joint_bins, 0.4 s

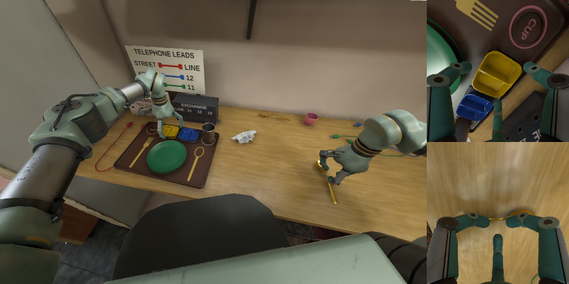R joints 117 97 -122 123 -129 107 -143, 294 -488 844, 0 0 -100, 71 -70 0, 32, tips 0 -24 133, 21 12 133, -21 12 133. L joints 88 13 -94 48 -121 102 43, 651 130 838, 0 0 -100, 77 63 1, 101, tips 0 59 147, 51 -30 147, -51 -29 147. Torso joints 295. Base. Head -9 49. Camera 103 -14 1327, 65 -10 -75, -15 -99 0

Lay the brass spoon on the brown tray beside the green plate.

119 125 116 125 131 102 141 56 128 130 128 126 127 128 130 127 128 144 177 130 219 125 143 162 182 128 128 128 128 128 128 128 128 128 128 128 128 128 128 128
